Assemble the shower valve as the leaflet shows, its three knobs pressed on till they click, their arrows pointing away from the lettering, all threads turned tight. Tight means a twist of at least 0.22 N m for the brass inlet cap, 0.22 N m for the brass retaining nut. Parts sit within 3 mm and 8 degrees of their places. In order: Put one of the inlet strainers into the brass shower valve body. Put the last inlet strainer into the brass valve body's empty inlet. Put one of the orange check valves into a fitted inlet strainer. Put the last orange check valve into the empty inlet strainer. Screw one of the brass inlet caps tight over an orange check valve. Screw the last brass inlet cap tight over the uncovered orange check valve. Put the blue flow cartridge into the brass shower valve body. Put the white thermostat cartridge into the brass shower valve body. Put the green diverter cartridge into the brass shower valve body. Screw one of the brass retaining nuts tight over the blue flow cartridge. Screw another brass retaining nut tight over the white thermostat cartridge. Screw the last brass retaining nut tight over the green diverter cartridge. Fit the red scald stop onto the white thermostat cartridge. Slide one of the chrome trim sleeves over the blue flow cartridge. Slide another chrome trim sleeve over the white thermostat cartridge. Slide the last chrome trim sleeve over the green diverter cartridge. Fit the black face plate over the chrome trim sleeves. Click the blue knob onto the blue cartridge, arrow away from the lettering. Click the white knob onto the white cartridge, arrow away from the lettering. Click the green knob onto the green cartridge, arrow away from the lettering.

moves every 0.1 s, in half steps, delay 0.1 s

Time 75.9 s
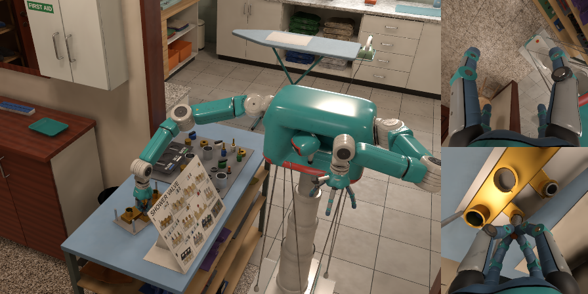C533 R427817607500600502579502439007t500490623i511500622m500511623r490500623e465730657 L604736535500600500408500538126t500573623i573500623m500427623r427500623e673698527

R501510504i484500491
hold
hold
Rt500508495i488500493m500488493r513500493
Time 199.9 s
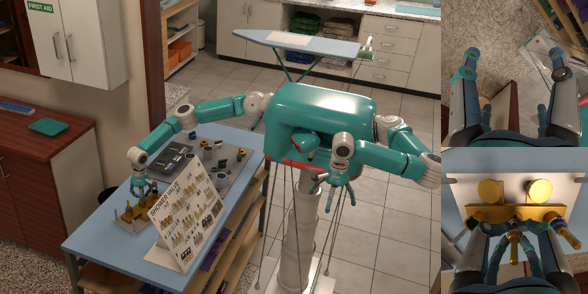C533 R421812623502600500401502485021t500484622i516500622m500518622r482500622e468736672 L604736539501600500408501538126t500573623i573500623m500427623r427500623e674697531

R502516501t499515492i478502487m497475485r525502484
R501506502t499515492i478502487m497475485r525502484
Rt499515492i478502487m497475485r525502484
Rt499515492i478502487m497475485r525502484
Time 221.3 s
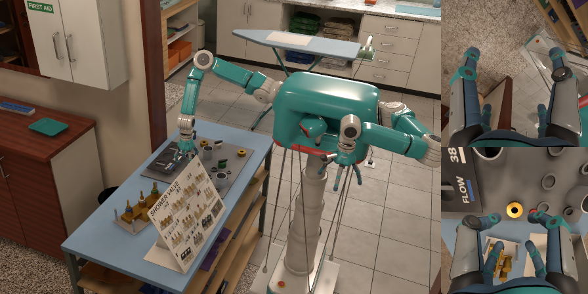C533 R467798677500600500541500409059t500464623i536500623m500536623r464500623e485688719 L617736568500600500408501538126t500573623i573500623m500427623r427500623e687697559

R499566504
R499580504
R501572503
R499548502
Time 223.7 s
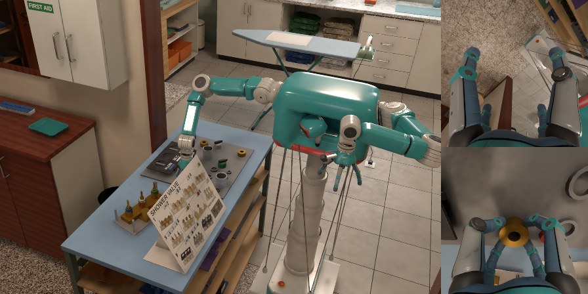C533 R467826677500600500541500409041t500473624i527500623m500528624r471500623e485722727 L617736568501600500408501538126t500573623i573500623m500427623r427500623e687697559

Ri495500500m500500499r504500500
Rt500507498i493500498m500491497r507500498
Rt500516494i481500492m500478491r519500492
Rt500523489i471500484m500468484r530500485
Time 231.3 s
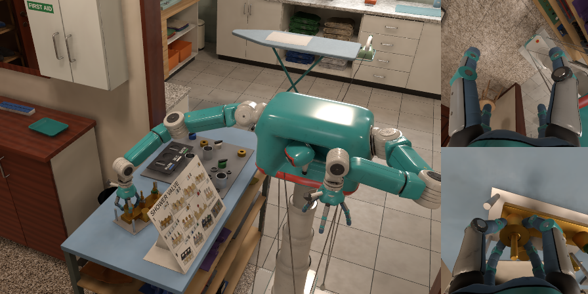C533 R408814607501600499591499541038t500475623i525500622m500526623r473500622e459734652 L595736515500600500408500538126t500573623i573500623m500427623r427500623e665697506

Ri470502483r530502483
R504502501500504500500t500521490i471502484m500470485r529502485
R504500501500514500500t500520490i473502485m500471486r528502485
R504500501501532498500t500520491i473502486m500472487r527502486
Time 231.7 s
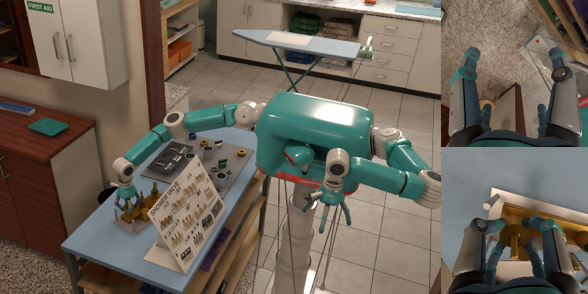C533 R408814607501600499593500537038t500475623i525500622m500526623r473500622e459734652 L595736515501600500408501538126t500573623i573500623m500427623r427500623e665697506

R504500501501566498500t500519491i474502486m500473487r526502486
R504500501501594498500i474502486r526502486
R504500501500604500500i475502487m500473488r526502487
R504500501500606500500i475502487m500474488r525502488
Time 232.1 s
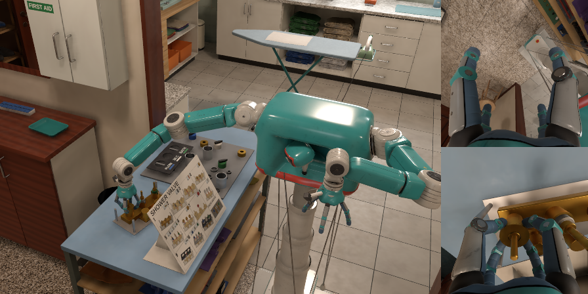C533 R408814607501600499597499478038t500475623i525500622m500526623r473500622e459734652 L595736515501600500408501538126t500573623i573500623m500427623r427500623e665697506

R504500501501606498500t500518492i475502487r525502488
R502498501501606498500i475502487r525502488e499498497
R502498501501606498500i475502487r525502488
R502498501501606498500i475502487r525502488
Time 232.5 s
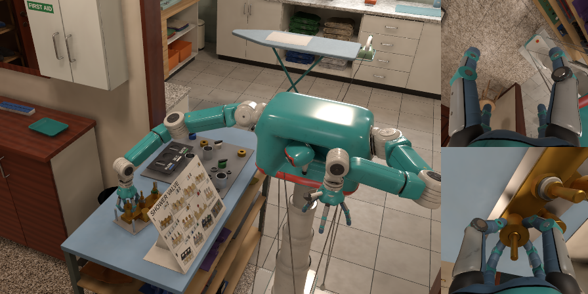C533 R408814607501600499553499415038t500475623i525500623m500526623r473500622e459734652 L595736515501600500408501538126t500573623i573500623m500427623r427500623e665697506

R502498501501606498500i475502487r525502488
R502498501500606500500i475502487r525502488
R499498502502604501500i475502487r525502488
R499498502501604498500i475502487r525502488
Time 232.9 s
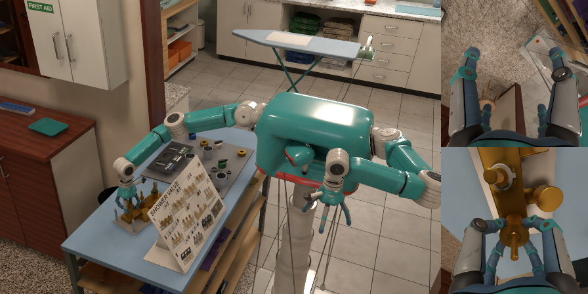C533 R409814607501600499477500403038t500475623i525500623m500527623r473500622e459735652 L595736515501600500408501538126t500573623i573500623m500427623r427500623e665697506

R499498502501606498500i475502487r525502488e501498498
R499498502500606500500i475502487r525502488
R499498502500606500500i475502487r525502488
R499498504501606498500i475502487r525502488
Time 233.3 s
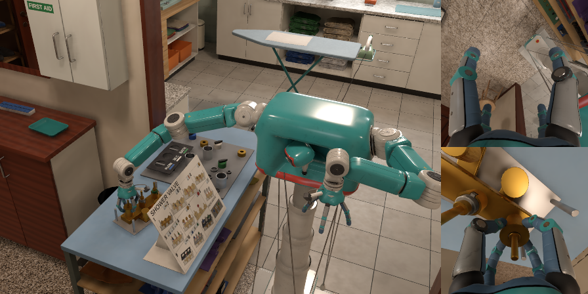C533 R409814607501600499421500439038t500475623i525500623m500526623r473500622e459735652 L595736515501600500408501538126t500573623i573500623m500427623r427500623e665697506

R501498504501606498500i475502487r525502488
R501498504503604499500i475502487r525502488
R501498504501604498500i475502487r525502488
R501498504500606500500i475502487r525502488
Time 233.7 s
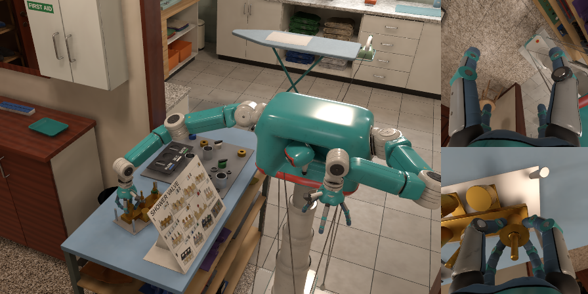C533 R408814607502600499403502523038t500475623i525500623m500526623r473500622e459736652 L595736515501600500408501538126t500573623i573500623m500427623r427500623e665697506

R501498504502606501500i475502487m501474488r525502488e501498503
R503498505503606499500i475502487m501474488r525502488
R503498505501606498500i475502487m501474488r525502488
R503498505501604498500i475502487m501474488r525502488
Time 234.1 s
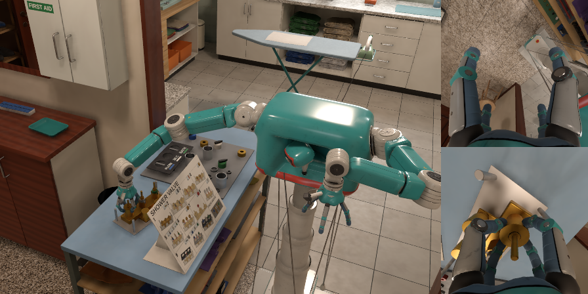C533 R408814607501600500440501580038t500475623i525500623m500526623r473500622e459736652 L595736515501600500408501538126t500573623i573500623m500427623r427500623e665697506

R503498505500606500500i475502487m501474488r525502488
R503498505500592500500i475502487r525502488
R505498506501552498500i475502487r525502488
R505498506501518498500i475502487r525502488
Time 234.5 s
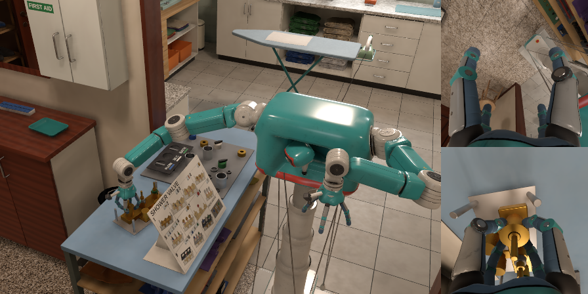C533 R408814607501600499507501600038t500475623i525500623m500526623r473500622e460737652 L595736515501600500408501538126t500573623i573500623m500427623r427500623e665697506

Ri475502487m501474489r525502488
Ri475502487m501474489r525502488
Rt500512495i483502492m501483493r517502493
Rt500503499i496500499m500496499r504500499
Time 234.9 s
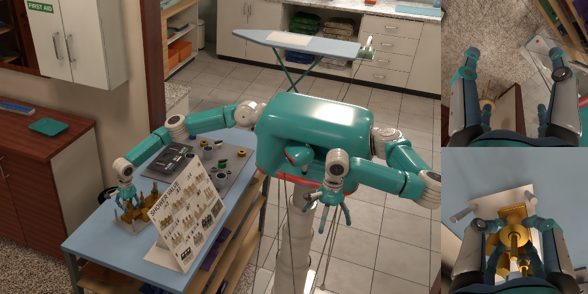C533 R408814607501600499509501600038t500475623i525500623m500526623r473500622e460737652 L595736515501600500408501538126t500573623i573500623m500427623r427500623e665697506

R505500506500494500500t500499500i501500500m500501500r499500500
R503500505500484500500t500498500i502500500m500502500r498500500e498494499
R503500503500464500500t500497500i503500500m500503500r497500500
R501498503500430500500t500495500i504500500m500505500r495500500
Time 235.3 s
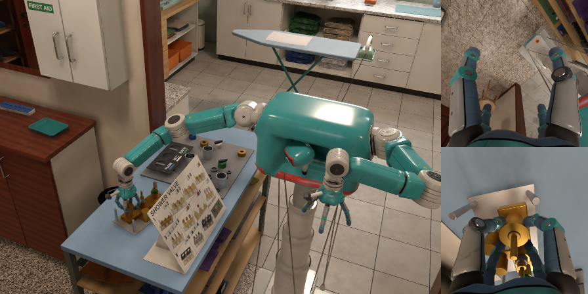C533 R408814607501600499495501600044t500471624i528500623m500528623r471500623e460736652 L595736515500600500408501538126t500573623i573500623m500427623r427500623e665697506

R501498503500402500500t500495499i506500500m500505500r495500500
R502498501498390499500i505500500r497500500
R502498501498388499500t500499500i502500500
R500496500499388502500
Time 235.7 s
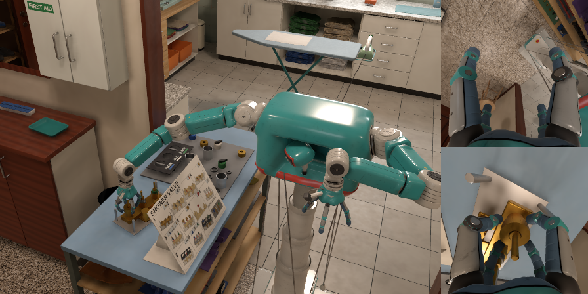C533 R409815608502600499434502575053t500466623i534500623m500533623r467500623e460736652 L595736515501600500408501538126t500573623i573500623m500427623r427500623e665697506

R500496500499388502500
R499498502498390499500
R499498502498390499500
R502498501500388500500
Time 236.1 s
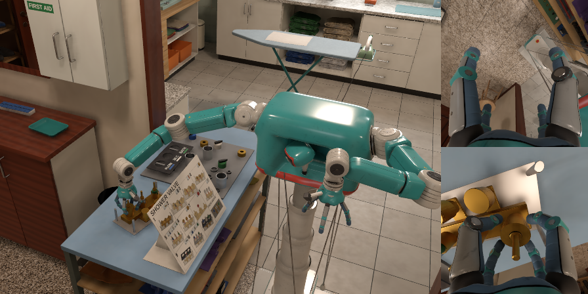C533 R408815608502600499400501492053t500466623i534500623m500533623r467500623e460736652 L595736515501600500408501538126t500573623i573500623m500427623r427500623e665697506

R502496501499388502500e494492498
R500496500497388501500
R500496500498390499500
R501498503500390500500
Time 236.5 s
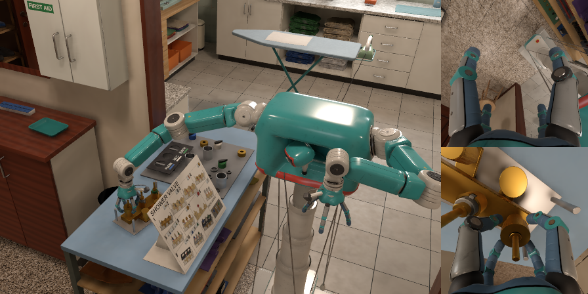C533 R409815607501600499439500421053t500466623i534500623m500533623r467500623e459735652 L595736515501600500408501538126t500573623i573500623m500427623r427500623e665697506

R501498503500388500500
R499498502499388502500
R500498500497388501500
R502498501498390499500
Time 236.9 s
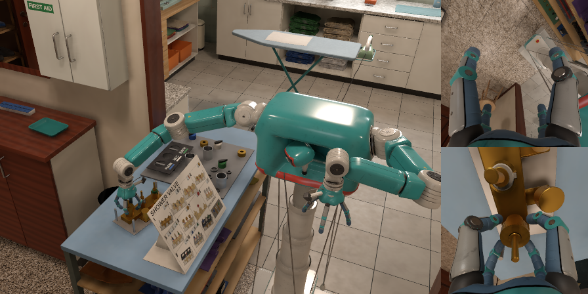C533 R408815608501600499507499400053t500466623i534500623m500533623r467500623e459735652 L595736515501600500408501538126t500573623i573500623m500427623r427500623e665697506

R502496501500390500500
R500496500499388502500
R499498502497388501500
R501498503498390499500e498494499
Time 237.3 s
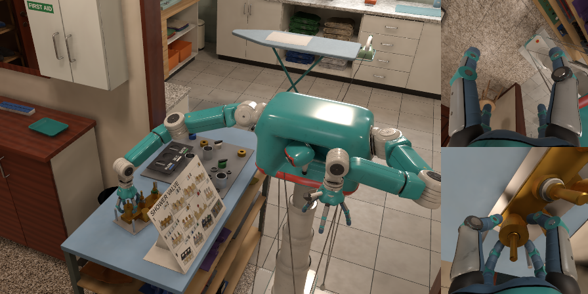C533 R409815607501600499584498446053t500466623i534500623m500533623r467500623e459735652 L595736515501600500408501538126t500573623i573500623m500427623r427500623e665697506

R501498503500388500500t500505500i495500500m500495500r504500500
R500496500499388502500
R500498500498404501500t500505500i495500500m500495500r504500500
R499498502500446500500t500505500i495500500m500495500r504500500
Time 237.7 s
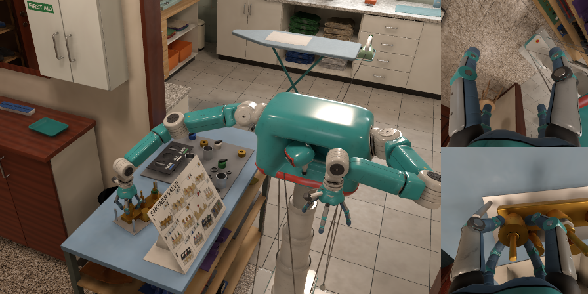C533 R408815607501600499598499522045t500471623i529500623m500529623r470500623e459734652 L595736515501600500408501538126t500573623i573500623m500427623r427500623e665697506

R501498503500482500500t500501500i495500500m500495500r504500500
Ri495500500m500494500r499500500
R502498501500504500500t500504499i497500499m500497499r502500499
R502498501500514500500t500512496i488500495m500488495r513500496
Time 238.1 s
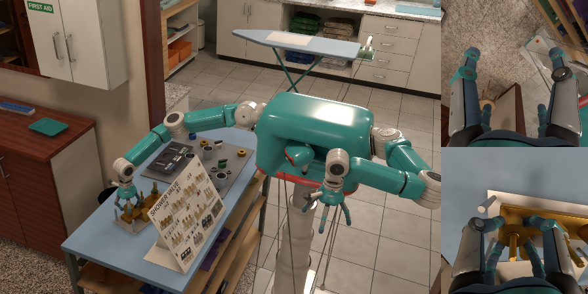C533 R409815608501600499596499529042t500471624i526500624m500526624r470500623e459734652 L595736515501600500408501538126t500573623i573500623m500427623r427500623e665697506

R500498500500534500500t500519493i479500490m500478490r523500491
R502498501500568500500t500521490i475500487m500474486r526500488
R501496502500598500500t500520491i476500488m500475487r524500489
R501496502500610500500t500517493i479500491m500478490r521500491
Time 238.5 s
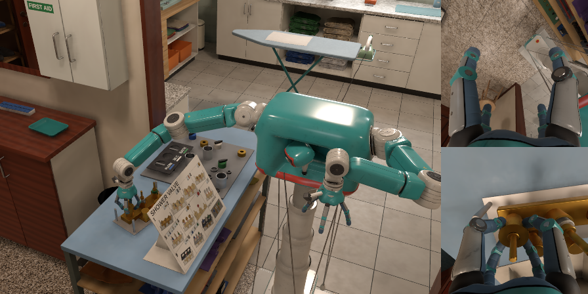C533 R409815607501600499599499483039t500473623i525500622m500525623r473500622e459734652 L595736515501600500408501538126t500573623i573500623m500427623r427500623e665697506

R499496502502612499500t500518492i477500490m500476489r523500490e499494496
R499496502502612499500t500520491i476500488m500475487r525500488
R499496502500610500500
R499496504500610500500r525499489
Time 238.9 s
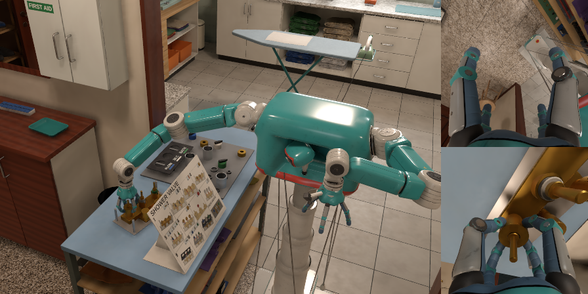C533 R409815607501600499554499416039t500473623i525500623m500525623r473500622e459734652 L595736515501600500408501538126t500573623i573500623m500427623r427500623e665697506

R499496504501612498500
R499496504502614499500
R501496504502612499500
R500496506502610501500
